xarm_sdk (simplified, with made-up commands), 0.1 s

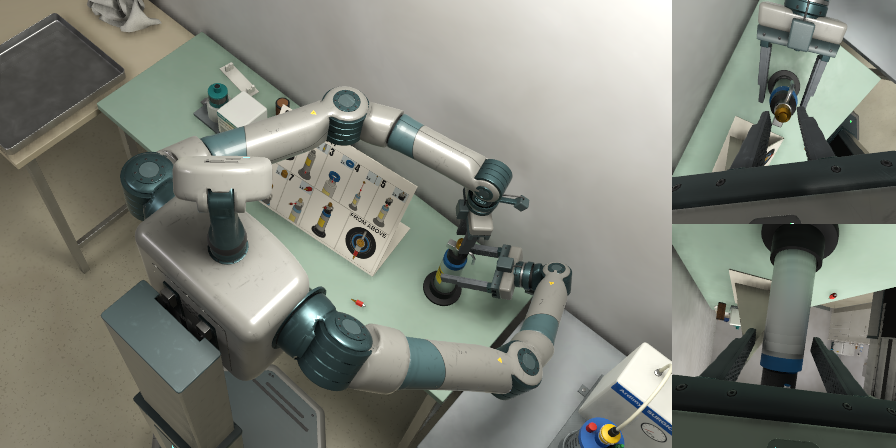R 585 -212 148, -34 88 -34, -93 -37 0, 84. L 585 -218 270, 0 1 -100, -74 -67 -1, 40. Base. Camera -309 -488 1761, 41 30 -86, 67 -74 7
right.set_servo_cartesian([584.6, -212.0, 148.2, -179.5, 70.2, -67.9])
right.set_gripper_position(558)
left.set_servo_cartesian([585.3, -217.8, 269.7, -179.6, 0.3, -47.7])
left.set_gripper_position(265)
base.move(0.0, 0.0, 0.0)

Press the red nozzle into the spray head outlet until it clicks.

right.set_servo_cartesian([583.7, -212.5, 183.8, -180.9, 70.1, -63.8])
left.set_servo_cartesian([564.7, -200.6, 307.5, -180.1, 0.3, -49.7])
